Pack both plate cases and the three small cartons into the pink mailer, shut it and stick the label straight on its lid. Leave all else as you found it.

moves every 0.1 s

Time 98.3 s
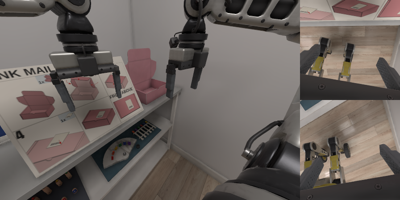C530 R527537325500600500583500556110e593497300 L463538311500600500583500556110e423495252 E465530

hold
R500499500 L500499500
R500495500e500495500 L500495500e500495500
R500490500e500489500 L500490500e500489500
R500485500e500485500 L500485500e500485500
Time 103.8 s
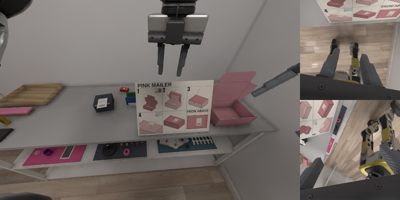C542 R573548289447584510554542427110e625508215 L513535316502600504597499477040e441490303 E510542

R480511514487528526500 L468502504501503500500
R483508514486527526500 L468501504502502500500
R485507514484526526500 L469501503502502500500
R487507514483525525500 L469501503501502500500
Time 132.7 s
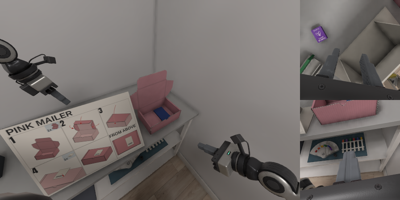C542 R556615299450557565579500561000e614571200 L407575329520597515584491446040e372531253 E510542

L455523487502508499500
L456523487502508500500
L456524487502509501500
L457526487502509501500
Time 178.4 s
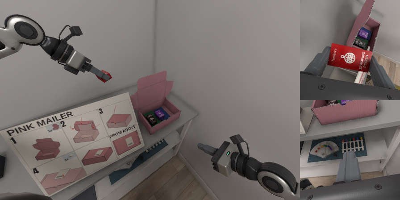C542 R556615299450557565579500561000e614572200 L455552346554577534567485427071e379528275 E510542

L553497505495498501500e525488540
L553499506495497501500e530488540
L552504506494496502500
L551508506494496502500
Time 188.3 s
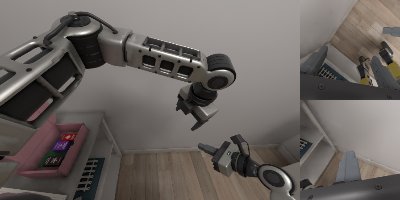C542 R556615299450557565579500561000e574599195 L535580310499598519544518412084e464514310 E510542

L499500501 B500500477
B500500486
R499500501e496502502 B501500494
B509500499
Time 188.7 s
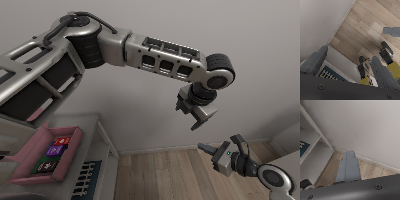C542 R556615300450557565579500561000e573599194 L535580311499598520544518412084e465514311 E510542

B522500501
B530500500
B526500500
B513500500
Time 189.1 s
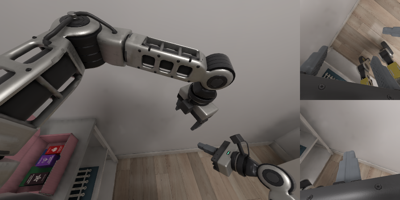C542 R556615299450557565579500561000e573599193 L535580310499598519544518412084e465514310 E510542

B502500503
B497500509
B498500517
B500500524
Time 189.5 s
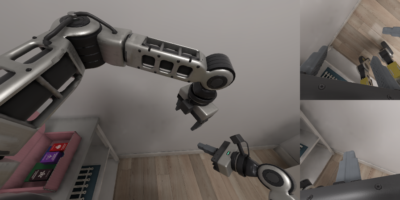C542 R556615300450557565579500561000e573599193 L535580311499598519544518412084e466514311 E510542

L499500501500499500500 B500500530
B500500536
B500500542
B500500548
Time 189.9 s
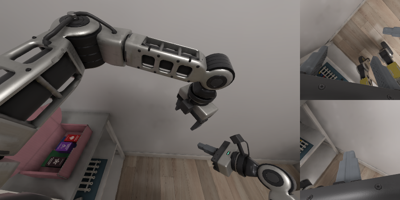C542 R556615300450557565579500561000e572599193 L534580311499598519545518413084e467514312 E510542

B500500554
R499500500 B501500559
B500500563
B500500567
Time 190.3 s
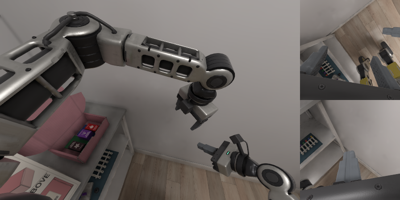C542 R556615300450557565579500561000e572599192 L534580311499598519545518413084e467514312 E510542

B500500571
L499500500 B500500574
B500500576
B500500579
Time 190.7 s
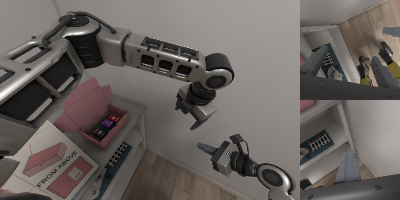C542 R556615300450557565579500561000e572599192 L534580311499598519545518413084e467514312 E510542

R500500500 B500500581
B500500582
B500500582
B500500582
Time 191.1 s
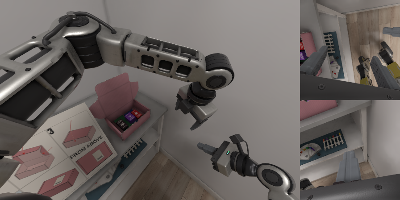C542 R556615300450557565579500561000e572599192 L534580311499598519545518413084e468514312 E510542

B500500581
B500500580
B500500578
B500500575
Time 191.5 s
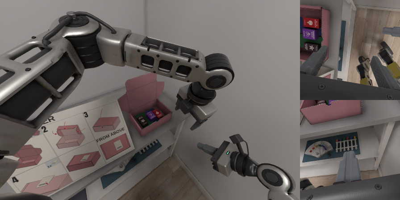C542 R556615300450557565579500561000e572599192 L534580311499598519545518413084e467514312 E510542

B500500573
B500500570
B500500565
B500500560
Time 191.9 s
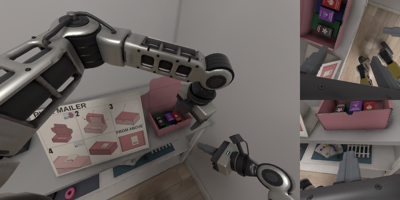C542 R556615300450557565579500561000e572599192 L534580311499598519545518413084e467514312 E510542

B500500556
B500500551
L501500500 B500500546
B500500540
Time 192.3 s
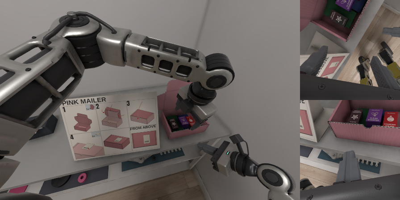C542 R556615300450557565579500561000e572599193 L534580311499598519545518413084e466514312 E510542

B500500533
B500500526
R501500499 B500500520
B500500514
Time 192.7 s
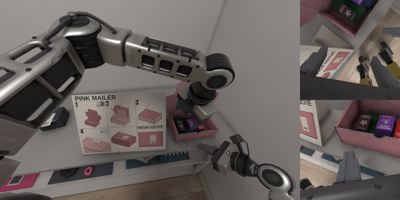C542 R556615299450557565579500561000e573599194 L534580311499598519545518413084e465514311 E510542

L501500499 B500500507
hold
hold
hold
hold
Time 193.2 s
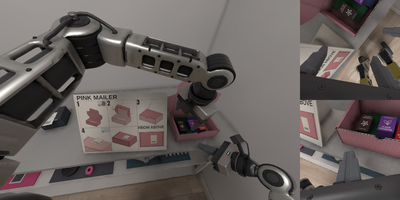C542 R556615299450557565579500561000e573599194 L535580311499598519545518413084e465514311 E510542

R509493518501501491540 L500499511499501501516
R519486537501502481540 L501498522499502501500
R524483544501503479540e518507551 L501499526499502501500
R525483542501503480540e515503550 L500499526499502501500
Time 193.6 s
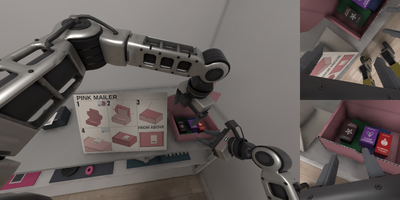C542 R563610312465566567579482559046e579602209 L535579318498598518543517411100e465515311 E510542

R525481539500504482538e515499549 L499500525499502501500
R527480538500505485500e515495548 L498502525500502501500
R528479536499504487500e515491546 L498503526500502501500
R528478535498503488500 L498503526
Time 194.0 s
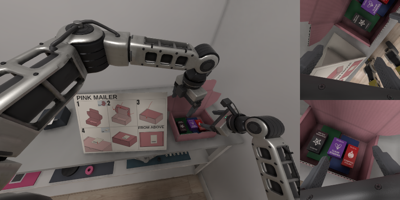C542 R575602329486572568575463554084e586599230 L534580330497599517540517410100e465518312 E510542

R529478534497503490500 L495504524
R529478532495502491500 L491505522501498498500
R528477531491499492500 L490505522502497498500
R525477530487495494500 L491505521502497498500
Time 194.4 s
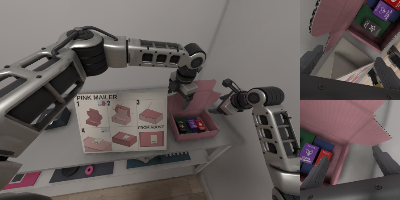C542 R588592344498579561571458557084e593589251 L531582340498598518542517411100e463520313 E510542

R521481525484491497500 L495503513
R515485519482487501500 L497501504
R508489512482485505500 L500500500501500500500
R502493507483484507500
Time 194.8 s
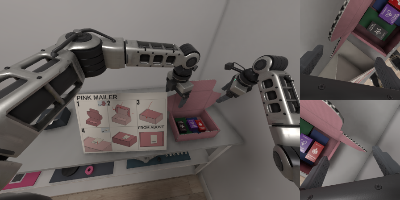C542 R595585353488592536558477578084e596570270 L530583343499598519544518412100e461521313 E510542

R500496504484483508500
R498497502485484509500
R499499500491490506500
hold
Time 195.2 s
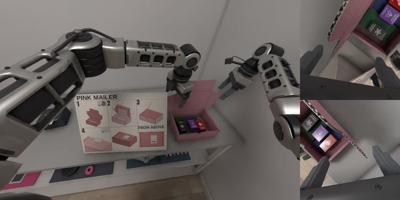C542 R594583354471595512540500592084e593555281 L530583343499598519544518412100e462521313 E510542

hold
hold
R500500500
hold
hold
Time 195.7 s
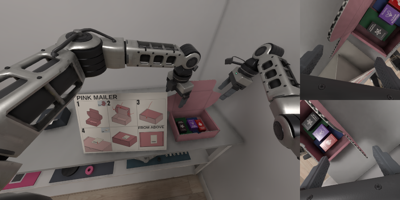C542 R594583354471595512540500592084e593555281 L530583343499598519544518412100e462521313 E510542

Le497513502
Le496525503
Le497527502
Re500500500 L500500500e500527501
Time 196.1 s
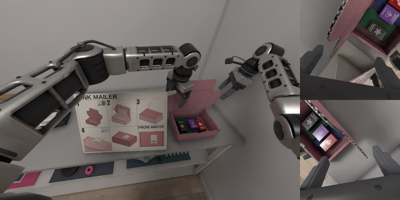C542 R594583354471595512540500592084e593555281 L530582343499598519544518412100e461529314 E510542

Le501528499
Le503526498
Le505524497
Le505522496
